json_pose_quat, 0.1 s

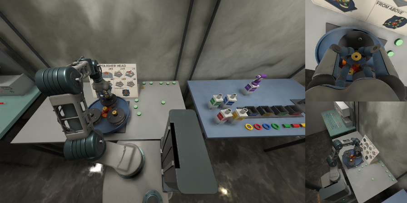R 301 -439 140, 0 1 -100, -88 47 0, 23, tips 0 -21 157, 22 0 157, 0 21 157, -20 0 157. Base. Head -90 52. Camera -60 89 744, 0 -62 -79, -100 0 0
{"arm": {"position": [0.301, -0.439, 0.140], "rotation": [0.002, -0.516, 0.856, 0.004], "gripper": 0.023, "thumb": [0.000, -0.021, 0.157], "index": [0.022, 0.000, 0.157], "middle": [0.000, 0.021, 0.157], "ring": [-0.020, 0.000, 0.157]}, "base": [0.000, 0.000, 0.000], "head": [-1.569, 0.906]}

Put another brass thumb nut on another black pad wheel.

{"arm": {"position": [0.301, -0.440, 0.139], "rotation": [0.000, -0.471, 0.882, 0.000], "gripper": 0.027, "thumb": [0.000, -0.024, 0.156], "index": [0.025, 0.000, 0.157], "middle": [0.000, 0.024, 0.157], "ring": [-0.023, 0.000, 0.157]}, "base": [0.000, 0.000, -0.001], "head": [-1.567, 0.906]}
